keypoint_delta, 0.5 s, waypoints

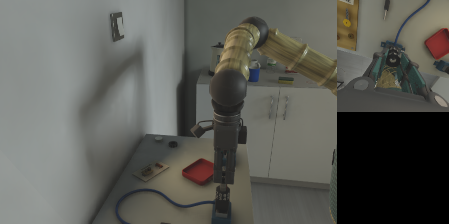R 134 435 620, 1 100 0, 20 0 98, 33. Camera 1391, -1 39 92, 100 3 0

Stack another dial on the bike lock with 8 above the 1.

R502510500501499509498499490
